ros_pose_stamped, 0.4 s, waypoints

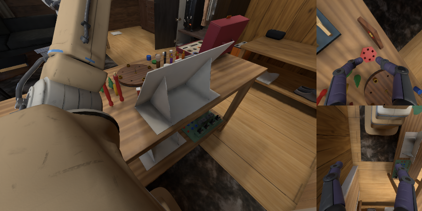R 366 -177 211, 0 0 -100, 0 100 0, 126, tips 0 -74 146, 0 74 147. L 133 775 139, -5 31 -95, 59 77 23, 30, tips 0 24 146, 0 -23 146. Base. Head 55 45. Camera 86 69 443, 40 58 -71, 82 -57 0
right_pose: {position: {x: 0.3664, y: -0.1769, z: 0.2111}, orientation: {x: 0.000, y: -1.000, z: 0.000, w: 0.001}}
right_gripper: {position: 0.1261}
right_thumb: {thumb_x: 0.0000, thumb_y: -0.0744, thumb_z: 0.1461}
right_index: {index_x: 0.0000, index_y: 0.0737, index_z: 0.1467}
left_pose: {position: {x: 0.1331, y: 0.7751, z: 0.1391}, orientation: {x: -0.304, y: -0.939, z: -0.143, w: 0.073}}
left_gripper: {position: 0.0303}
left_thumb: {thumb_x: 0.0000, thumb_y: 0.0236, thumb_z: 0.1455}
left_index: {index_x: 0.0000, index_y: -0.0233, index_z: 0.1463}
base: {forward: 0.0000, left: 0.0000, turn_left: 0.000}
head: {pan: 0.961, tilt: 0.786}

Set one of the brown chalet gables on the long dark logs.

right_pose: {position: {x: 0.3660, y: -0.1767, z: 0.2113}, orientation: {x: 0.000, y: -1.000, z: 0.000, w: 0.002}}
right_index: {index_x: 0.0000, index_y: 0.0736, index_z: 0.1467}
left_pose: {position: {x: 0.0959, y: 0.8505, z: 0.1023}, orientation: {x: -0.027, y: -0.995, z: -0.096, w: 0.006}}
left_gripper: {position: 0.0304}
left_thumb: {thumb_x: 0.0000, thumb_y: 0.0244, thumb_z: 0.1456}
left_index: {index_x: 0.0000, index_y: -0.0232, index_z: 0.1462}
